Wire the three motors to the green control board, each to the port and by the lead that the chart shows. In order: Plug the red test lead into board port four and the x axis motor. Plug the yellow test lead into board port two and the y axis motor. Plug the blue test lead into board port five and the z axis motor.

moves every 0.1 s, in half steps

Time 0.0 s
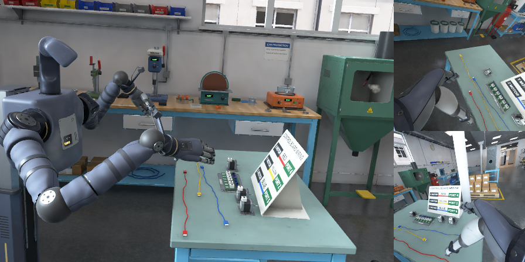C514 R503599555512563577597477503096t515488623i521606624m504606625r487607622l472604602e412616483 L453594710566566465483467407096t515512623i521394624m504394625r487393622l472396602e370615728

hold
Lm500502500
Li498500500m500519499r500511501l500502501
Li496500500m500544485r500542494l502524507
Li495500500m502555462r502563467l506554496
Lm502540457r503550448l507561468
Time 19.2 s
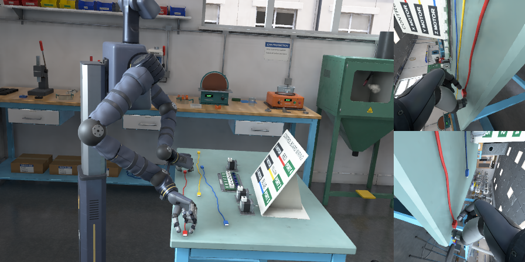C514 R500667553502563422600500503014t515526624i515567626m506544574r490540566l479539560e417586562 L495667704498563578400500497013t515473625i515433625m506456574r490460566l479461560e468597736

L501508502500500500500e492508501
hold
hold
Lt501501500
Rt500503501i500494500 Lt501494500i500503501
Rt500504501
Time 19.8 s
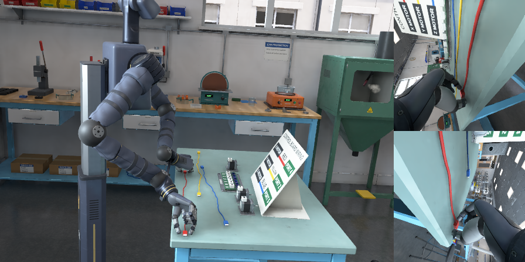C514 R499668553502563422600500503012t515527625i515565626m506544574r490540566l479539560e417586563 L495668704498563578400500497011t514471625i515434626m506456574r490460566l479461560e467598736

Rt500505500i501493499 Lt501494500i500505500
Rt500507499i501492499 Lt501494500i501508500
Rt501506500 Lt501494500
Rt500501500i500498500 Lt501494500i501508500
Rt501506498i501494498m500500499l500500499 L498502501t501495498i501507498
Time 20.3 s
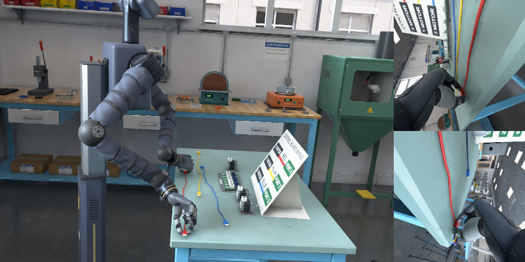C514 R500668553502563422600500503005t515532625i515560626m506544574r490540566l479539560e417586563 L496668704498563578400501497003t514466626i515438627m506457574r490460566l479461560e467598736

Rt501513495i502487495m500500497r500500497l501500497 Lt501489496i502513495m500500498r500500498l500500498
Rt502517494i503483493 Lt502483493i503519492m500500497r500500497
Rm500500497r500500497l501501497 Lt502482493i503519492m500500497r500500497l501500497
Rt502517495i503483494m500500497r500500497l501500497 Li503519493m500500497r500500497
Rm500500497l501500498 Lt502482494m500500497r500500497l501500498
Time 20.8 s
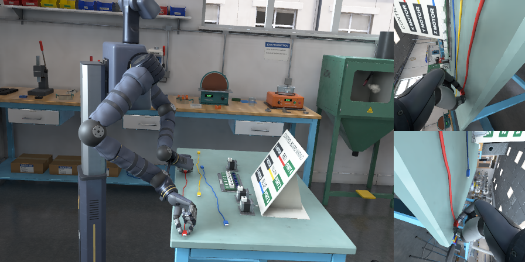C514 R500668553502563422600500503003t515533624i516559625m506544570r490540561l479539555e417586563 L496668704498563578400501497002t515465624i515439626m506456570r490460562l479461556e467598736

Rm500500497r500500497l500500498 Lm500500497r500500497l500500498
hold
Rm500500497r500501497l500500498 Lm500500497r500500497l500500498
hold
R500496500m500500497r500501498l500501498 L499496498m500500497r500499498l500499498
R501488504 L499490498e493504505
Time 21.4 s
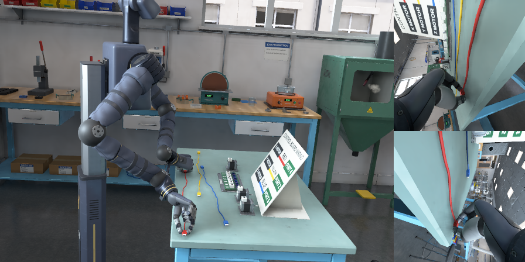C514 R499667553502563422600500503003t515533624i516559626m506544565r490541557l479540552e417586562 L495667704498563578400501497002t515465624i515439626m506456565r491460558l479460553e467598736

R507474512500500496500t501514495i502485494m500501497r499501499 L502476499497498499500t502485495i503517494m500500497r499499499l500499498e488506513
R513462523501502491500t501509498i501490497r499501499l500501499 L505466502494494496500t501490497i502512497r499499499
R522450537503506486500t501507498i501492497 L512456508490492491500t501492497i502510497m500499498l500499499e479508529
R532442548506508481500r500502499 L516448515489490487500m500499500r500498499e442530539
R537438555506508476500m500500501r500501500 L519444527486486484500t501490497i501511496e431534538
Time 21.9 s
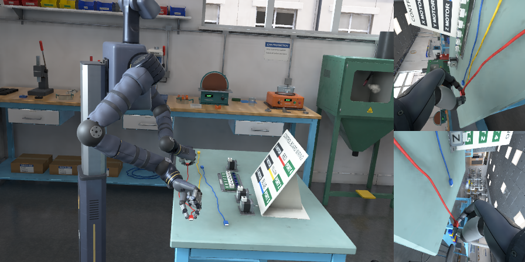C514 R506655562507565424599488499005t515532624i516559625m506545563r490543556l478541551e415587565 L498656706498569572401507490003t515466624i516440626m506455563r490458556l478459551e460601743

R537438559507510474500i501493498 L523442534485482482500t501487496i501512496e445522535
R535440560510512471500 L528440536484482480500t502485496i502513496e458514530
R532442557513514472500 L532442540482482481500t502484495i502515495e460510525
R526448554514516476500t501509497i501491497 L534446541482482479500t502483494i503517494m500500499e461510521
R522454554516516475500t501508498i501492498 L535448543482482479500t502482494i503519493e461512515
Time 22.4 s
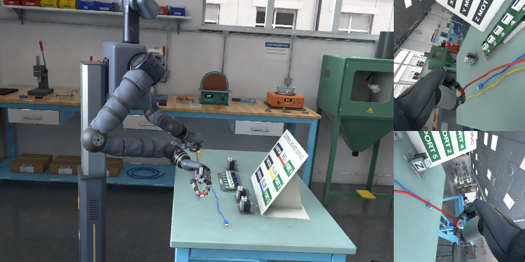C514 R514640579515571431592464483005t515533624i516559625m506545563r490543556l478541551e415596576 L507641715500581558407521470002t515465624i515439626m507455563r490457556l478458551e447606751

R520464554519514476500e509532541 L536450544482482479500e462514508
R518472555521514477500e524528523 L537452548484482480500t502485495i503517494e467514502
R516480556524514478500e530526517 L540456549484482480500t502483494i503518493e468514495
R517486558525512480500e533526515 L540458551482482479500t502482494i503519493e480506499
R518492561525512482500e535528521 L540462551482482479500
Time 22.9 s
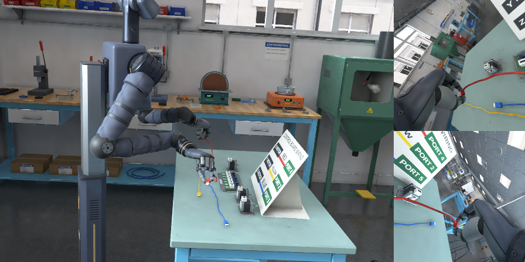C514 R519634595523581445579452462005t515533624i516559626m506545563r490543556l478541551e421604584 L518629728507590544419531450002t514465624i515440626m507455562r490457556l478458551e439609752

R519494563527512481500e542528516 L543464552482482479500t503485495i503516494
R522494565527512481500e551526511 L543466554482482481500t502490497i502511497r500499499
R524494566527510481500e547526519 L543470554482482481500t502491497i502509497
R526494565527510481500e547524523 L543472552482482479500i501509497m500500501
R527492562527510480500e546524528 L543476552482480479500i501510497r500500501
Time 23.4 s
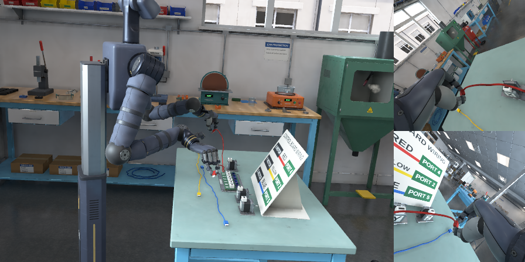C514 R526632613534587464565451442005t515533624i516559626m506545563r490543556l478541551e433611589 L530620743518594529436534431003t515466624i516439626m507455563r490457556l478458551e441606756

R528488560527510480500e550520526 L542480555482480481500
R528486558525510480500e544520533 L543484554482482481500
R527486556525512480500e529518545 L543488554482482479500
R525488557527512480500e520516554 L540492551480482480500i502511497
R526490559527510481500 L538494550482482479500
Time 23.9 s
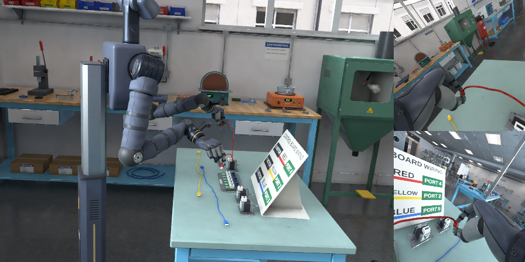C514 R534629630548586481549457424005t515533624i516559626m506545563r490543556l478541551e443617600 L542617757531594516455530416003t515466624i516439626m507455563r490457557l478458551e444605757

R524494559527510481500 L540498549482482479500
R523502562528512483500 L539502548482482479500t501490498
R522510566529512485500 L536506546482482481500
R519520574529512487500e527504550 L534510545482482481500t501488496i501512496r499500499
R515530580531512491500e540502539 L533514543482482479500t502486495i502514495
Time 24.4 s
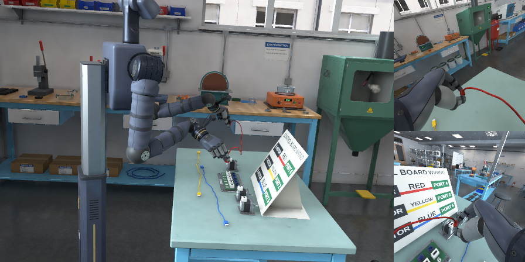C514 R540631650559581498534473410005t515533624i516559626m506545563r490543556l478541551e448619616 L553619770546588507476520405003t515466625i516440626m507455563r490457556l478458551e447604755

R511540581531514493500i501491497e549500535 L531520538482482479500t502484495i502515495
R506550581530516493500t502510497i502489496e557500532 L528524536482482481500t503483494i503517494
R500558577526520495500t501512496i502487495e559498532 L525528533482482481500t503481493i503518493m500500499
R498560569524522495500t502514496i503486495m500500499r500501499e556494535 L524530530482482481500t502484495i502516495
R497556556520522497500t502516495i503485494l500501500e547490536 L520528527483484483500t502482494i502518493e511494500
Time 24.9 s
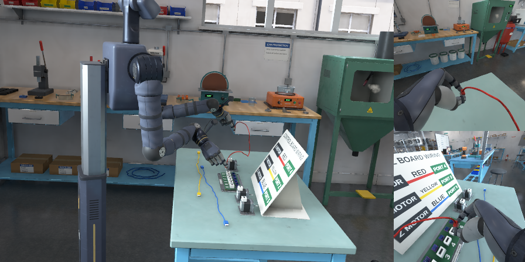C514 R542646671564576506515495401004t515533624i517558625m506545563r490543556l478541551e463618626 L561626779561579501495505400003t515465624i515440626m507455562r489457556l478458551e450604752

R496550542514520497500t502517494i503484493e538490533 L516524522486486486500t502484495i503516494e508492504
R497534527510516498500e526492524 L509518514492490490500t502486496i503515495
R497520514506510500500i502484494e518494515 L505512507495494493500t501491497i501509497
R498510505t502514496i501486495e514498503 L501506502t502490497m500500501
R500504500502502499500t502509498i500491497e512498498 L500502500
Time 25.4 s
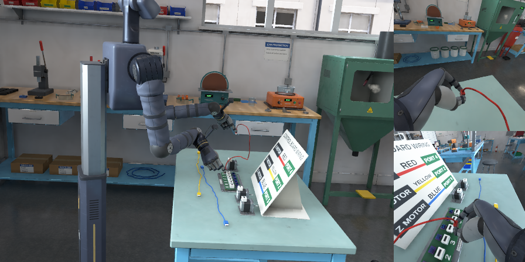C514 R541653676566575503504501400004t514533624i516559625m506545562r490543556l478542551e470616631 L563629782566575501502499400003t515466625i515440626m507455563r489457556l478458551e451603752

Rt502507499i500492498e513498495 L500500500500500500500
Rm500500501
Rt502508498r500499500e513500495
hold
hold
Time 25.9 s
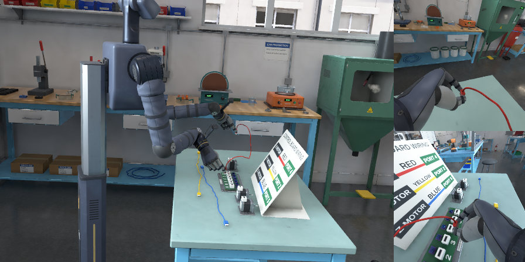C514 R541653676566575504504501400005t515532625i516559626m507545563r490543556l478542551e473616630 L563629782566575501502499400003t515466625i515440626m507455563r489457556l478458551e452603752

hold
hold
hold
hold
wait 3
R509502501497500497500e520496501
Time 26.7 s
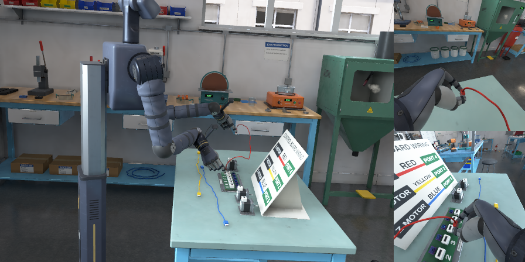C514 R541653676566575504504501400005t516532625i516559626m507545563r490543556l478542551e473616630 L563629782566575501502499400003t515466625i515440626m507455563r489457556l478458551e452603752

R519504499493502494500e529492504
R525508497494502496500e524492506
R525512497
R521512499
R514510497t500508498r500500501l501499501
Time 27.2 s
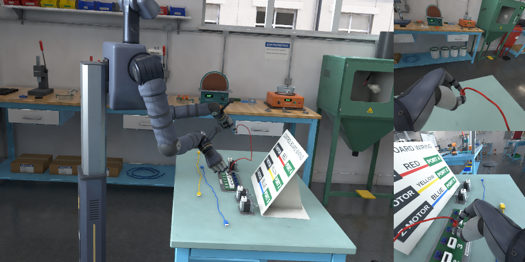C514 R547655676568573500503498400005t516532625i516559626m507545563r490543556l478542551e478614631 L563629782566575501502499400003t515466625i515440626m507455563r489457556l478458551e452603752

R506510498
R502510499e509498497
R500510500e509498497
R500508500
R500508500
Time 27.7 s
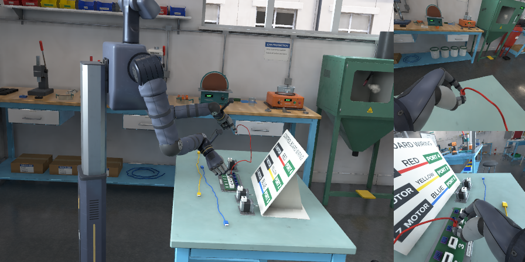C514 R548658675568573500503498400005t515532625i516559626m507545563r490542557l478541552e480614631 L563629782566575501502499400003t515466625i515440626m507455563r489457556l478458551e452603752

R500508500
R500508500i502491497r500500499 L500500500
R499506498t501510497i502489496l500501499
Rt500512496i502488496r500501499
Rt501514495i502487495
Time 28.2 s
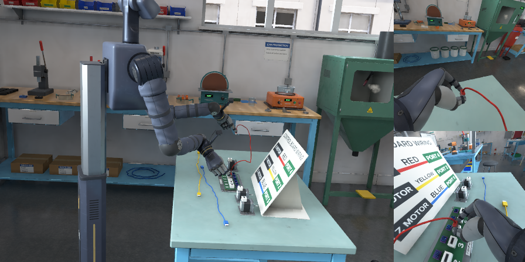C514 R548659676568573500503498400005t516532625i516558625m507545563r490543556l478542551e479614632 L563629782566575501502499400003t515466625i515440626m507455563r489457556l478458551e452603752

Rt500516495i502486495
Rt501518494i503484493m500500499 Lt500490497
hold
hold
Rt501517494
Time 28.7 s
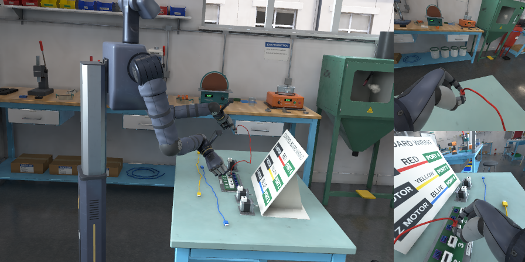C514 R548659676568573500503498400004t516532624i518558625m507545562r490543556l478542551e479614632 L563629782566575501502499400003t514466624i515440626m507455563r489457556l478458551e452603752

hold
hold
hold
R501504497503500501500t502522492i502481492m500500501
R501506497505502502500t504534485i505470484l501499501
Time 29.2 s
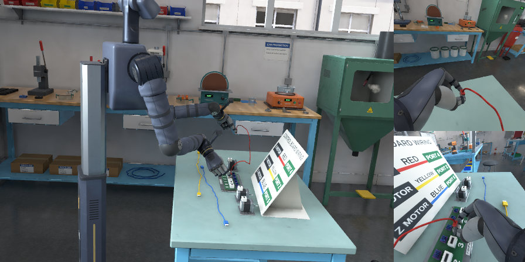C514 R548659676568573501503499400004t516533624i518558625m507545562r490543556l478542551e479614631 L563629782566575501502499400003t514466624i515440626m507455563r489457556l478458551e452603752

R500506500503506501500t505539480i506464479
R500508500498510501500i507464478e514492516
R503510501496504501500l500501500e520492508
R504512499496498501500l500501499e515496499
R501514497496496501500
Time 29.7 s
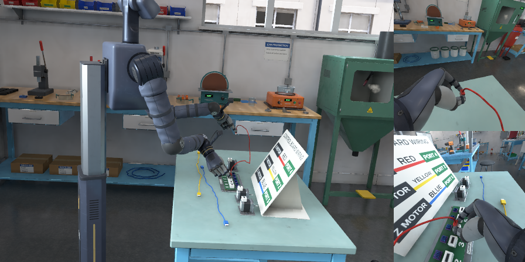C514 R548660676568573498499498400003t516534624i516558625m507545563r490543556l478542551e482613633 L563629782566575501502499400003t514466624i515440626m507455563r489457556l478458551e452603752

R499514498496498501500 Lt502490497
R502516499496500501500
R506516500e513494506
R504516499497500503500e515494501
R501518497e511496500
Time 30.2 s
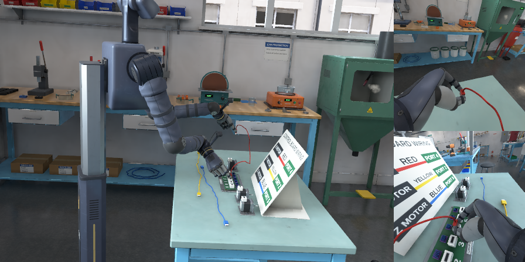C514 R548660676569572497500495400002t517534624i516558625m507545563r490543556l478542551e484612633 L563629782566575501502499400003t515466624i515439626m507455563r489457556l478458551e452603752

R501518497497500503500e506498504
R504512499
R504514499t502538481i508463478m500500499
hold
R501510497501500502500
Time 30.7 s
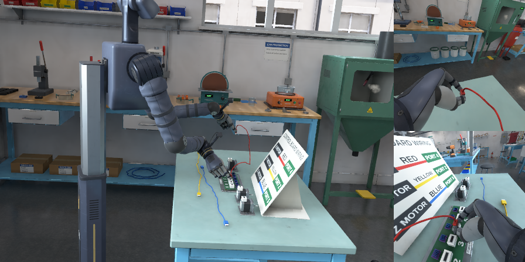C514 R548661676569573496500494400002t517534624i516558625m507545563r490543556l478542551e485611634 L563629782566575501502499400003t515466624i515439626m507455563r489457556l478458551e452603752

R501506497505500502500e489506493
R500504496508500504500e484510491
R500502496507500502500
R500502496504500500500
hold
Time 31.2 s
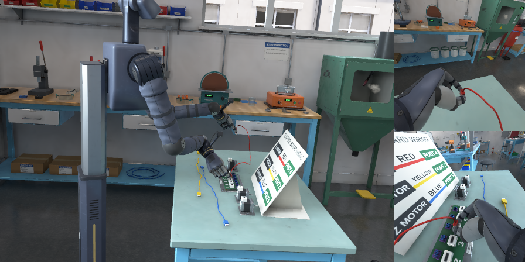C514 R548661676568573500500499400003t516534624i516558625m507545562r490543556l478542551e483613632 L563629782566575501502499400003t515466624i515439626m507455563r489457556l478458551e452603752

hold
R499498498e490502502
R499496498e486504503
Re492502501
hold
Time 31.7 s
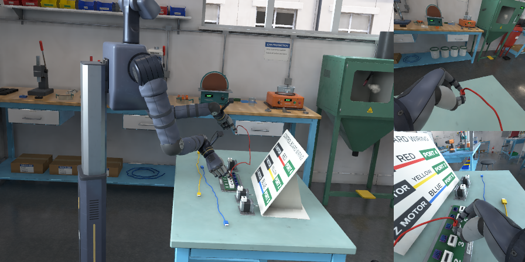C514 R548661676567574500500499400003t515534624i516558625m507545562r490543556l478542551e481613632 L564629782566575501502499400003t515466624i515439626m507455563r489457556l478458551e452603752

hold
Rt501521492i504479491
Rt501500500i500499500
R500498500t500499500i500502500 L499500496
Rt500498500i500503500 L499500492
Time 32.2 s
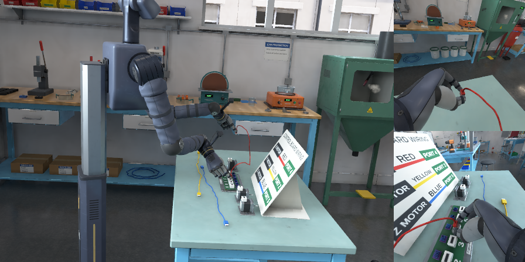C514 R548660676568574500500499400007t515531624i516560625m507545562r490543556l478542551e481613632 L563629782566575501502499400003t515466624i515439626m507455563r489457556l478458551e452603752

R496496501t500498499i500503499 L500502487
R491492499 L500502483
R484482497499498503500 L500504472e502500499
R477474496i499501501m500500502r500500503l500499501e479508489 L501506461e502496506
R474464486493494505500t500500501m500499507r500498506l501498505e465512485 L500506455e502496506
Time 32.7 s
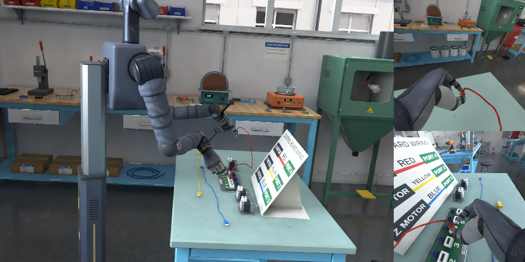C514 R544656675566575500502498400010t515529624i515563625m507545563r490543558l478541551e479614630 L564631774566575501502500400003t515466624i515439626m507455563r489457556l478458551e452603751

R474456476489490506500i500501501m500499505r500499504l500498504e458514477 L501506451e505496502
R476454464484486508500m500499507r500498505l501498506e457514471 L501506446498500501500e505502492
R482458458479482512500m499501504r500498503l500499504e473512461 L500508442e504508477
R486464456477480513500m499501504r500498503l500500504e492506454 L498510441e502510471
R487470458475478513500m500500502r500500502l500500502e492504454 L496510442e500510472
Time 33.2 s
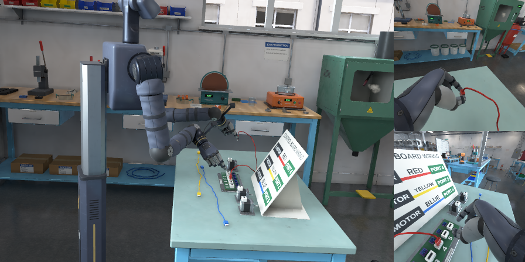C514 R538645665558581497519482403010t515529625i516564626m506544572r490540564l478539559e471617621 L563633759566575500502499400003t515466624i515439626m507455563r489457556l478458551e453604747

R487474458476478515500m500499503r500500502e485504459 L492512443e497510474
R487474458476478515500m500500502e479504461 L488512445
R486474456476478515500m500500501e477502461 L487512447
R486476456476478515500e475502460 L484514446
R486478456475478513500e477500460 L481514449
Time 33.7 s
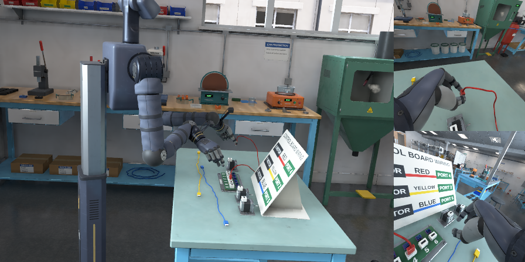C514 R534638652547588489543466416010t515529625i516564626m506544574r490540566l479539560e465618610 L560636744566575500502499400003t515466624i515439626m507455563r489457556l478458551e451608740

R486480456475478513500e485496454 L476516451
R487482458476478515500e486494456 L471516457
R487484460476478515500e477496461 L469518462
R486488462478478515500e472496465 L467516467
R487490464477478513500e470494466 L466518470
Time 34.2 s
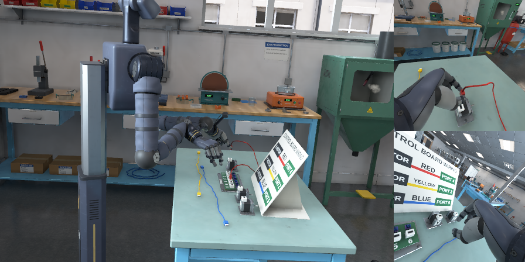C514 R530634641538590478564457436009t515529625i516564626m506544574r490540566l479539560e459617598 L552641733566575500502499400003t515466624i515439626m507455563r489457556l478458551e446612735

R488492468475478513500e470492471 L469516479
R491496469476480515500e471492474 L472512489
R493500475480482514500e472494481 L478512493
R493502481483484511500e469496486 L483510495
R495500487488488507500e474498493 L486506497
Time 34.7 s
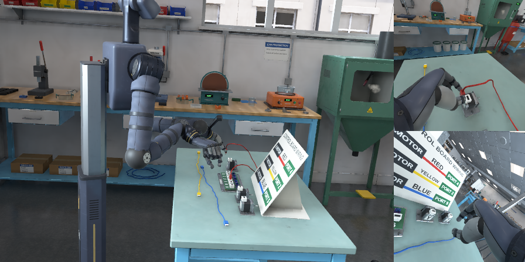C514 R528633633532589466579455458009t515529625i516564626m506544574r490540566l479539560e451615592 L545644730566575500502499400003t515466624i515439626m507455563r489457556l478458551e440614734

R497500492493492505500e480498499 L491504499
R499500496496496501500e482500504 L496502500
Re484500508
hold
hold
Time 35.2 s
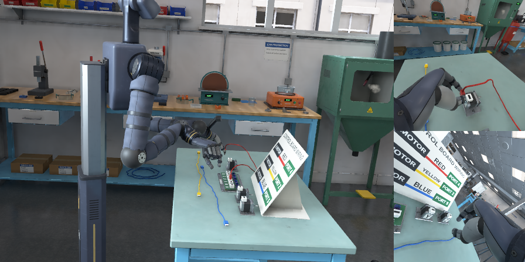C514 R527633632532588465581456461009t515529625i516564626m506544574r490540566l479539560e447615593 L544645730566575500502499400003t515466624i515439626m507455563r489457556l478458551e438614734

R500500500500500500500
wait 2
L511502500501496497500
L521504499503494497500
L527506499503496497500
L527510499
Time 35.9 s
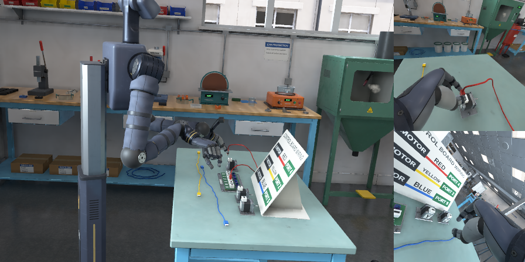C514 R527633632532588465581456461009t515529625i516564626m506544574r490540566l479539560e447615593 L549646730568574503505500400003t515466624i515439626m507455563r489457556l478458551e442613732

L522510501
L516508503
L507510502
L502510499
L500510500
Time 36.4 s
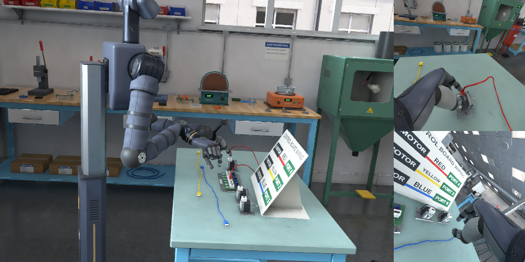C514 R527633632532588465581455461009t515529625i516564626m506544574r490540566l479539560e447615593 L552648730568574503505500400003t515466624i515439626m507455563r489457556l478458551e445612731

L500510500
L498510501
L498510501
hold
Lt502489497i502511497
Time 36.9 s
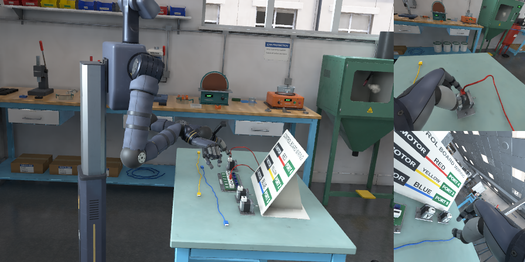C514 R527633632532588465581455461009t515529625i516564626m506544574r490540566l479539560e447615593 L552650730568573503505500400003t516465624i515439626m507455563r489457556l478458551e445612730

Lt501487496i502513496
Lt501485495i502515495
Lt501484495i503517494
Lt501482494i503519493
L499504498503498501500t502470487i506530486r500500501l500500501
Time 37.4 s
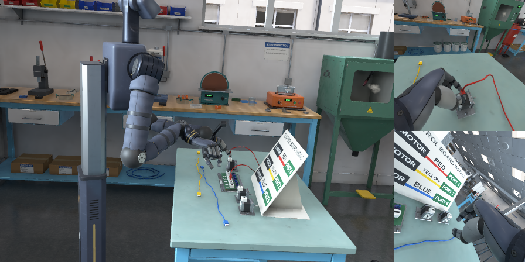C514 R527633632532588465581455461009t515529625i516564626m506544574r490540566l479539560e447615593 L552650730568573504505501400002t516465624i515439626m507455563r489457556l478459551e445612730

L501506497504498500500t504460479i508540477
L502508499504502500500t504461478i509540476r501500500
L500508500504508500500r500500499l500500499
L500510500504506500500t504462479i509541476
L502512499503500501500
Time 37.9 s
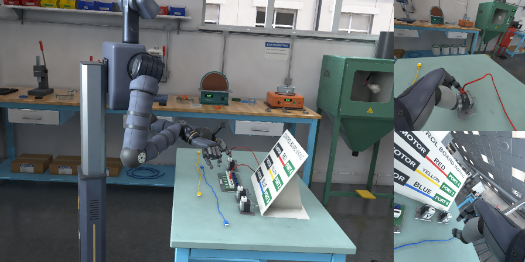C514 R527633632532588465581455461009t515529625i516564626m506544574r490540566l479539560e447615593 L552650730568573505502505400001t517462624i515439626m507455563r490457556l478459551e445612731

L502514499503498501500
L498516501503498501500
L500516500503500503500
L504518500503500503500
L504518500t501464480m500500499
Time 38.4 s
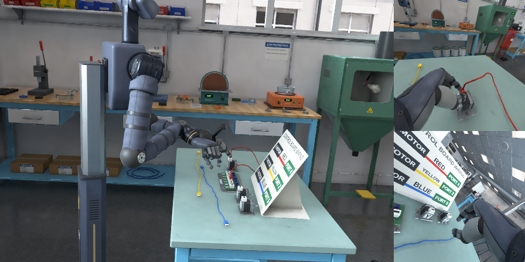C514 R527633632532588465581455461009t515529625i516564626m506544574r490540566l479539560e447615593 L552651730568573508503508400000t518462624i515438626m507455563r490457556l478459551e446612730

L500518500501500502500
L500520500
L503520501501500504500
L504520500
L503522501t500466482i509543475
